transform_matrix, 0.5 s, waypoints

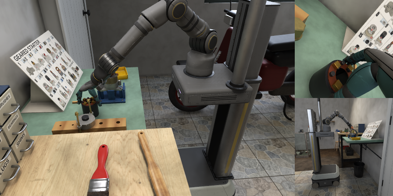R 581 145 884, 0 0 -100, 94 -34 0, 81, tips 12 -9 104, 20 87 105, 5 88 106. Base. Camera 406 919 1379, -8 -84 -53, -100 10 0
matrix: 0.344 0.939 -0.004 0.581 0.939 -0.344 -0.003 0.145 -0.004 -0.002 -1.000 0.884; gripper: 0.081; thumb: 0.012 -0.009 0.104; index: 0.020 0.087 0.105; middle: 0.005 0.088 0.106
base: 0.000 0.000 0.000

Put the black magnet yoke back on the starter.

matrix: 0.344 0.939 -0.004 0.581 0.939 -0.344 -0.002 0.145 -0.003 -0.003 -1.000 0.884; gripper: 0.069; thumb: 0.012 0.000 0.105; index: 0.020 0.085 0.105; middle: 0.005 0.082 0.106
